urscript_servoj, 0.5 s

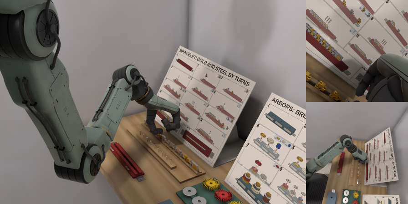R joints -44 14 99 -32 -90 38, 538 301 46, 0 -15 -99, 100 -5 1, 3, tips 22 41 129, 24 72 131, 8 52 90, -13 48 80. Torso joints 650. Camera -12 -724 756, 39 80 -45, 89 -45 -2
servoj([-0.7686, 0.2424, 1.7201, -0.5550, -1.5652, 0.6573])
rq_move(249)
set_thumb([0.022, 0.041, 0.129])
set_index([0.024, 0.072, 0.131])
set_middle([0.008, 0.052, 0.090])
set_ring([-0.013, 0.048, 0.080])
set_torso([0.650])

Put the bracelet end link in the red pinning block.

servoj([-0.7668, 0.2258, 1.6606, -0.5557, -1.4990, 0.6964])
set_thumb([0.022, 0.040, 0.129])
set_index([0.024, 0.072, 0.130])
set_middle([0.008, 0.053, 0.090])
